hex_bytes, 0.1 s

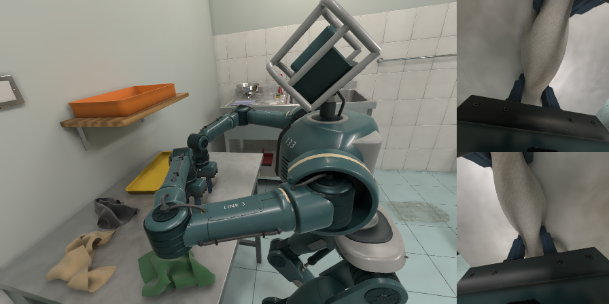R -145 493 718, -1 100 -1, -96 -1 28, 28. L -177 494 605, -1 100 0, 96 1 -27, 31. Base. Camera 1330, -4 42 91, 99 10 0

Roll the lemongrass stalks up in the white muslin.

7FD7FD7F37D18187FFC5480080280082C801801C05800800800
